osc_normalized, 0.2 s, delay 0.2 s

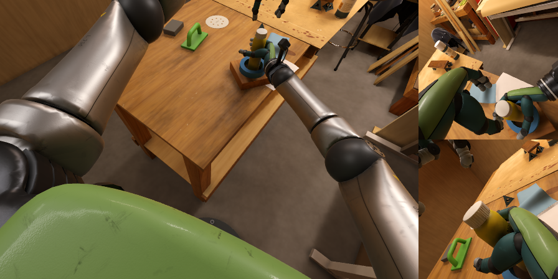R 764 192 124, 19 97 -18, 98 -19 0, 61, tips 15 9 124, 21 86 126, 4 84 125, -12 85 122, -28 90 109. L 759 149 251, -1 -1 -100, -69 73 0, 65, tips 15 -6 125, 24 -85 126, 6 -87 125, -10 -40 66, -22 -39 59. Camera 109 30 566, 44 22 -87, 45 -89 0

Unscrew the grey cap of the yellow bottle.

[0.000, 0.000, 0.000, 0.000, 0.000, 0.000, -0.02, 0.000, 0.015, 0.000, 0.000, -0.015, 0.000, 0.000, -0.019, 0.000, 0.000, -0.019, 0.000, 0.000, 0.000, 0.000, 0.000, 0.000, 0.000, 0.000, 0.000, 0.000, -0.30, 0.000, 0.027, 0.000, 0.000, -0.014, 0.000, 0.000, -0.006, 0.000, -0.006, 0.001, 0.002, 0.000, 0.000, 0.000]
